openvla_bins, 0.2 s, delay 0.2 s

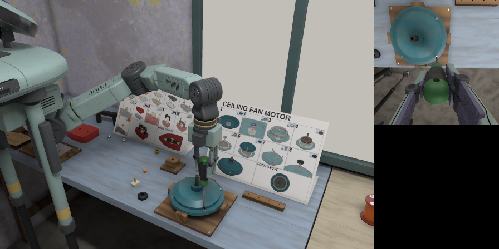R 52 130 956, 2 88 47, 86 23 -46, 31. Base. Camera 1569, -2 -88 -47

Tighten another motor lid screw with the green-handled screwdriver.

128 132 130 128 125 126 47 128 128 128
